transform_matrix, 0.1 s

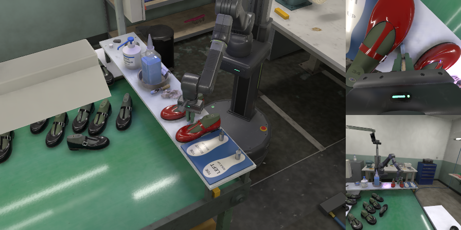R 671 68 29, -4 0 -100, 20 -98 -1, 9. Base. Camera 1738 716 1243, -59 -42 -69, -57 82 -1
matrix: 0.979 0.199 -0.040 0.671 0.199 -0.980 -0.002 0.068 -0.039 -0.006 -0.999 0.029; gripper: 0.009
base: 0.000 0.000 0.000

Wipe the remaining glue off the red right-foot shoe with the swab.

matrix: 0.979 0.200 -0.035 0.681 0.200 -0.980 -0.006 0.065 -0.036 -0.001 -0.999 0.031; gripper: 0.000
